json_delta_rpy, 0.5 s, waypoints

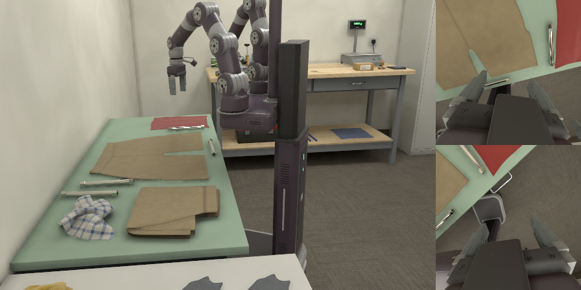R 267 -312 387, 0 0 -100, 0 -100 0, 93. L 413 6 411, 0 0 -100, 0 -100 0, 90. Base. Camera -495 1636 759, 38 -87 -32, -92 -39 -2

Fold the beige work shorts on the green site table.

{"right": {"position": {"x": 14.9, "y": 17.7, "z": -14.1}, "rotation": {"roll": 0.1, "pitch": -0.3, "yaw": 2.8}, "grip": 0.88}, "left": {"position": {"x": 32.0, "y": 14.3, "z": -16.9}, "rotation": {"roll": 0.4, "pitch": -2.6, "yaw": 2.4}, "grip": 0.88}, "base": {"forward": 0.1, "left": -0.1, "turn_left": 0.0}}
